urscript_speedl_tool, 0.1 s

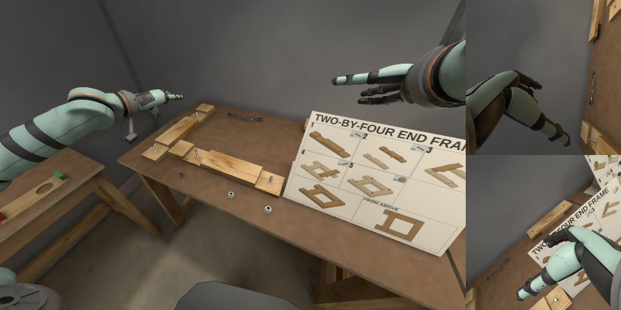R 220 122 289, -46 41 79, 86 42 29, 81, tips 13 -10 103, 18 89 104, 3 90 105. L -210 238 465, 9 67 74, -79 50 -36, 61, tips 13 11 103, 13 -89 104, 5 -37 62. Base. Camera 505, -2 71 71, 100 3 0

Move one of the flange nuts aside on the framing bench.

speedl(in_tool([0.000, 0.000, 0.000, 0.00, 0.00, 0.00]), a=5) # right
rq_move(0) # right
set_thumb([0.000, 0.000, 0.000]) # right
set_index([0.000, 0.000, 0.000]) # right
set_middle([0.000, 0.000, 0.000]) # right
speedl(in_tool([0.177, 0.169, 0.183, -0.98, 1.12, -0.25]), a=5) # left
rq_move(63) # left
set_thumb([0.000, 0.000, 0.000]) # left
set_index([0.000, 0.000, 0.000]) # left
set_middle([0.000, 0.000, 0.000]) # left
set_base([0.000, 0.000, 0.00])
